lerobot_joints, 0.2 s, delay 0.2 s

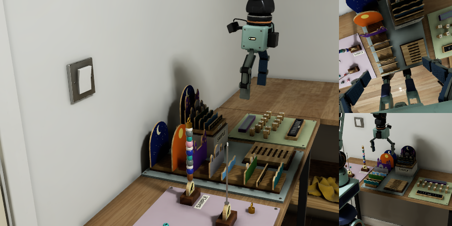R joints 7 12 -6 116 2 49 -15, 440 -82 238, 5 0 -100, 1 -100 0, 138. Torso joints 397. Camera 89 1000 561, 47 -82 -32, -87 -49 -3
{"j1.pos": 6.7, "j2.pos": 12.2, "j3.pos": -5.5, "j4.pos": 116.2, "j5.pos": 2.5, "j6.pos": 48.9, "j7.pos": -14.5, "grip.pos": 100, "t1.pos": 396.8}

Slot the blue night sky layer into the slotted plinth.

{"j1.pos": 3.7, "j2.pos": 19.3, "j3.pos": -2.9, "j4.pos": 112.9, "j5.pos": 4.4, "j6.pos": 37.0, "j7.pos": -12.6, "grip.pos": 100, "t1.pos": 396.8}
